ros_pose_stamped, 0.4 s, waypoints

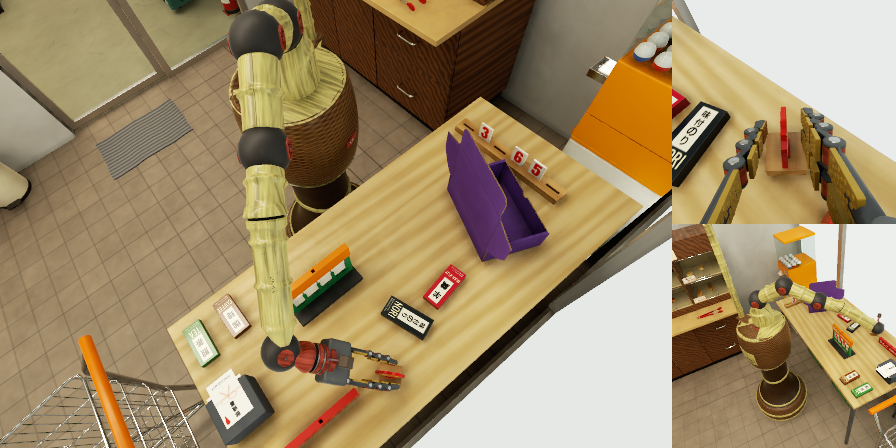R 612 -596 909, 73 28 -62, 35 -94 -1, 40. Base. Camera 669 -669 1870, -33 34 -88, 87 48 -14
pose: {position: {x: 0.6118, y: -0.5961, z: 0.9094}, orientation: {x: -0.887, y: -0.157, z: -0.427, w: 0.081}}
gripper: {position: 0.0395}
base: {forward: 0.0000, left: 0.0000, turn_left: 0.000}

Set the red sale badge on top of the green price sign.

pose: {position: {x: 0.6116, y: -0.5962, z: 0.9096}, orientation: {x: -0.887, y: -0.157, z: -0.428, w: 0.081}}
gripper: {position: 0.0000}
